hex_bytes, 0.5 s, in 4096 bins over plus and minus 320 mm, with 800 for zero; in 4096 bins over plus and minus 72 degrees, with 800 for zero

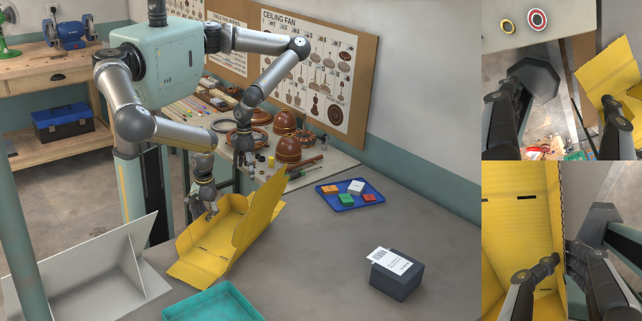R -127 971 1356, -1 100 5, -86 -3 50, 0, tips 0 -10 144, 23 5 146, 0 5 146, -23 5 147. L 17 944 1632, 4 99 -14, 30 -15 -94, 126, tips 0 75 145, 23 -74 147, 0 -74 147, -23 -74 147. Base. Camera 1834, 0 48 87, 100 0 0

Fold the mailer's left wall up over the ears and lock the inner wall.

81D8017D9802790802FF080080080080080080080080080080080080081C6D391B6EE8576680098008077FE8008008008008008008008008008007FF7FF
